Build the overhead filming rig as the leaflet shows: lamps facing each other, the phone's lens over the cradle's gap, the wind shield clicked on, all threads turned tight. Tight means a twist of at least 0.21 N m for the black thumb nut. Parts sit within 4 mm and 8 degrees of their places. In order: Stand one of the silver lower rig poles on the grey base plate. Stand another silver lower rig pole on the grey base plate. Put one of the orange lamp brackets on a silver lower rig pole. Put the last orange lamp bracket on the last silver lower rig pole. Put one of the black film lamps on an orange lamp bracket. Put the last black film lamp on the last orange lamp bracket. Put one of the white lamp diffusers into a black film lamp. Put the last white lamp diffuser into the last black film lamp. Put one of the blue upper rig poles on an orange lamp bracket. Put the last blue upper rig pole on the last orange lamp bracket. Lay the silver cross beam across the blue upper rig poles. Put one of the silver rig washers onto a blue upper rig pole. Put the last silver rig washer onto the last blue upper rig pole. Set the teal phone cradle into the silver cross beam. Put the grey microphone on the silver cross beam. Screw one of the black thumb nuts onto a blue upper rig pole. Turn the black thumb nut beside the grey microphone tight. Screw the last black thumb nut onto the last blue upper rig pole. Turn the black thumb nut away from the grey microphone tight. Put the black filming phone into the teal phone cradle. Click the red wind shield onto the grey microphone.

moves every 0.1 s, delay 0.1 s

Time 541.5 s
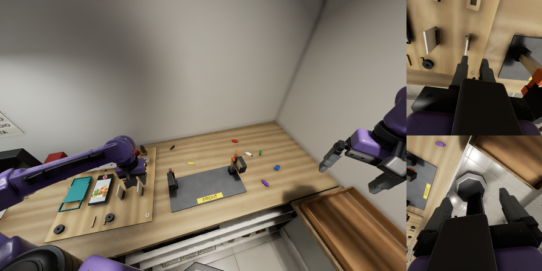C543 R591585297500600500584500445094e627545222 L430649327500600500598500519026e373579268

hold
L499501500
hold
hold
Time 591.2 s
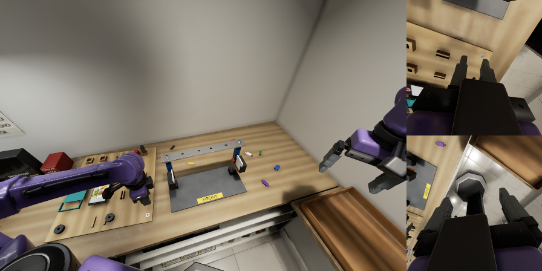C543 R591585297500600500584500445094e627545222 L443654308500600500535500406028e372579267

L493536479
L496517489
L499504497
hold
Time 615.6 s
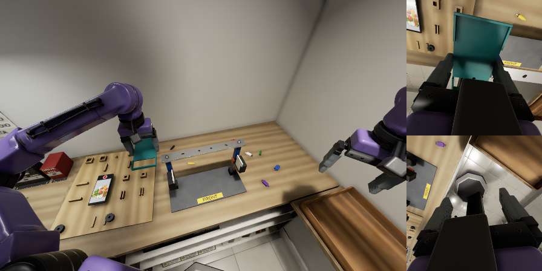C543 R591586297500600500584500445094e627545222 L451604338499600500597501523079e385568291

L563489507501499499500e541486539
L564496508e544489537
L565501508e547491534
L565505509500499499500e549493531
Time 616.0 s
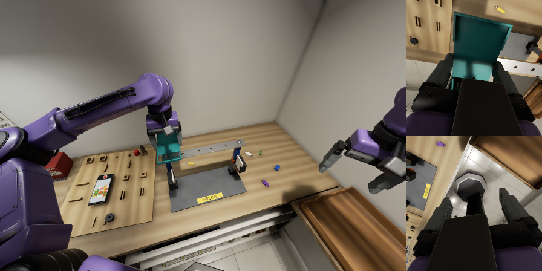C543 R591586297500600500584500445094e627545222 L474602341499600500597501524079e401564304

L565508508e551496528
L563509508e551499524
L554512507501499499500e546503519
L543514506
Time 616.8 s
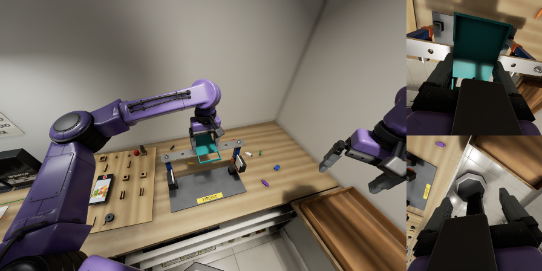C543 R591585297500600500584500445094e626545222 L502607344500600500597500526079e424563315

hold
L500502500
L500504500
L500505500
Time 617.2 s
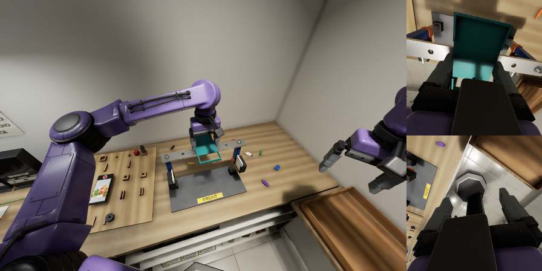C543 R591585297500600500584500445094e626545222 L502608344500600500597500526079e424564315

L500505500
L500504500
L500504500
L500503500
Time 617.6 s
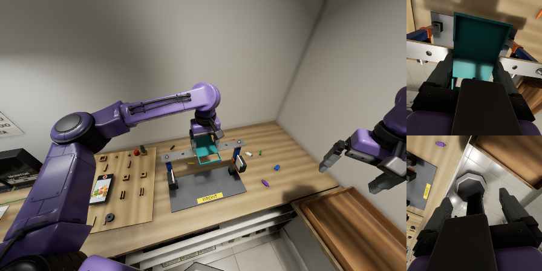C543 R591585297500600500583500445094e627545222 L502610345500600500597500526079e424564315

hold
hold
hold
L499502500
L500504500
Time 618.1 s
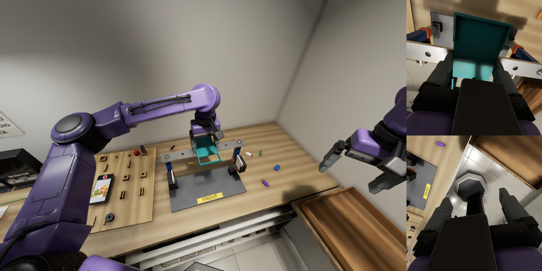C543 R591585297500600500583500445094e626545222 L502610345500600500597500526079e424565316

L500506500
L500506499
L500504499
hold
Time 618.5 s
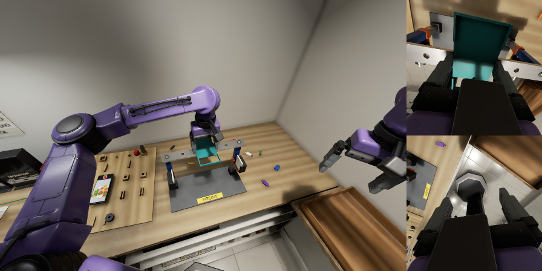C543 R591585297500600500584500445094e626545222 L502612345500600500597500526079e424565316

hold
hold
L500502500500500500515
hold
hold
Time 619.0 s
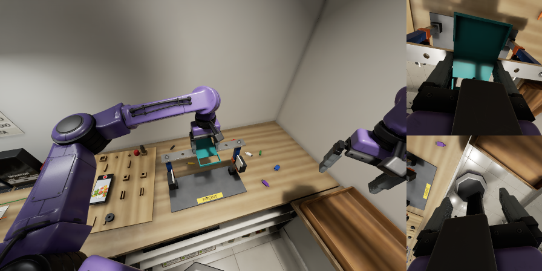C543 R591585297500600500584500445094e627545222 L502612345500600501597500526094e424565316

hold
L500501501
L499493501e500499500
L496484502e499495499
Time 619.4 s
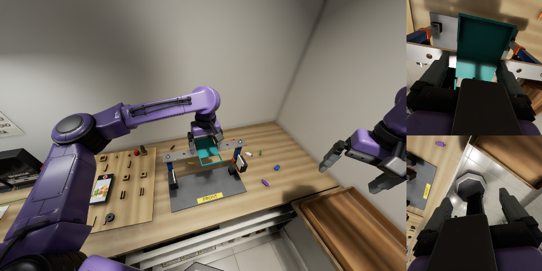C543 R591585297500600500584500445094e626545222 L502612345500600500597500526094e424565316

L482480509500501500500e489495496
L466484516500502500500e478498493
L452491522500503500500e469503490
L445496526500504500460e468505489
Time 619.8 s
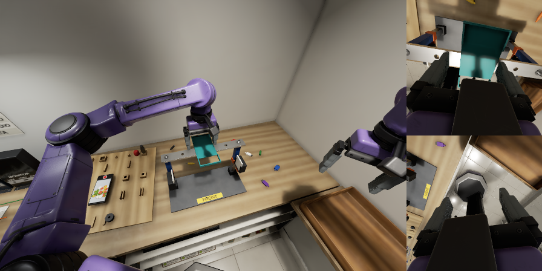C543 R591586297500600500584500445094e626545222 L495606348500600500597500524094e417565314

L442500527500504500460e468508488
L443502527500504500460e471509488
L445509526500504500475e473513488
L447516525500504501500e477515489
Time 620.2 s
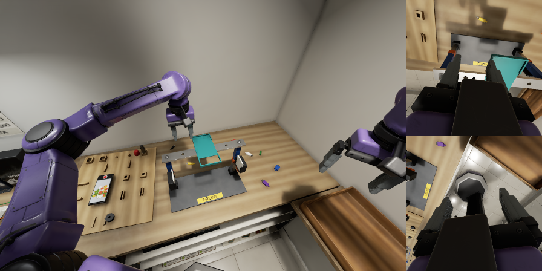C543 R591585297500600500584500445094e627545222 L475606357501600500598499519029e407568309

L449526524500504501500e480518490
L450532523500503501500e480520489
L452535522500503500500e483521490
L453536522500503500500
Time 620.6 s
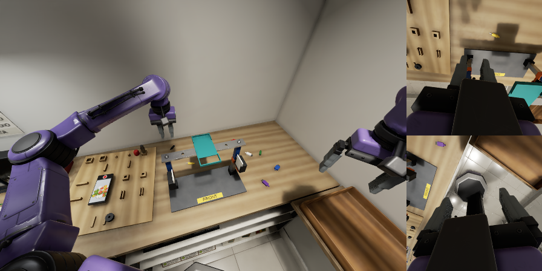C543 R591586297500600500584500445094e627545222 L457615366500600500599500515029e400575305

L454537521500503500500
L454535522500503501500
L453535522501503501500
L453536522501504500500e495515495
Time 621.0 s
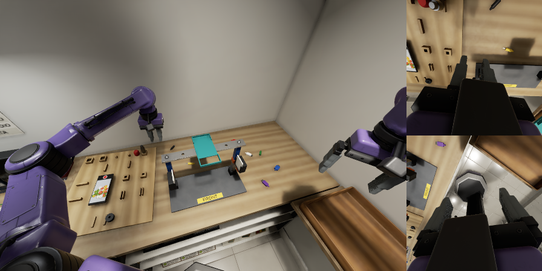C543 R591586297500600500584500445094e627545222 L441628374500600499599500511029e396580303

L453536522501504500500e498516497
L453536522
L454535522501503500500
L457534521501503500500
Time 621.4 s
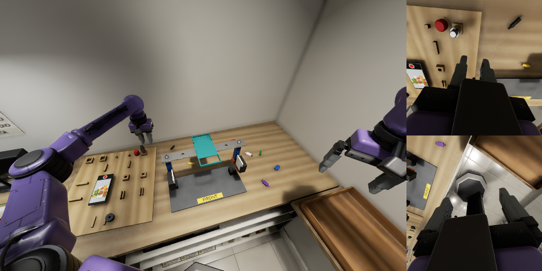C543 R591586297500600501584500445094e627545222 L424641382500600499600500507029e397585303

L470524514
hold
hold
hold
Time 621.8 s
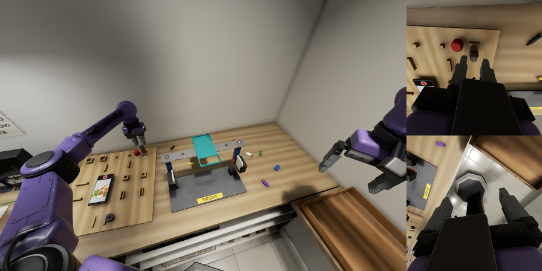C543 R591586297500600500584500445094e627545222 L415648386501600500600499505029e398587304

L501499500
L500501501
L500510501
L500520501
